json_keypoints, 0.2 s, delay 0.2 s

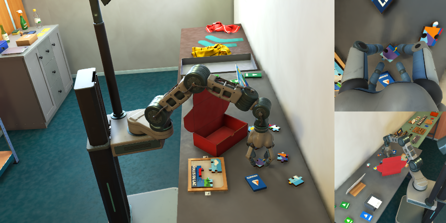R 558 -361 31, 0 0 -100, 40 -92 0, 56, tips 0 -38 157, 37 0 157, 0 37 157, -38 0 157. Base. Camera 91 -1467 1022, 6 85 -52, 98 -14 -11
{"arm": {"points": [558.4, -360.6, 151.3, 543.2, -326.3, 31.2, 573.7, -395.8, 31.5], "thumb": [0.0, -37.5, 157.3], "index": [37.3, 0.0, 157.4], "middle": [0.0, 37.4, 157.4], "ring": [-37.6, 0.0, 157.1]}, "base": [0.0, 0.0, 0.000]}

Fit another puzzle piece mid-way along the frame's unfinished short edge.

{"arm": {"points": [558.3, -360.1, 142.6, 543.4, -325.8, 22.4, 573.9, -395.5, 22.9], "thumb": [0.0, -37.7, 157.6], "index": [37.2, 0.0, 157.4], "middle": [0.0, 37.2, 157.6], "ring": [-36.9, 0.0, 157.4]}}
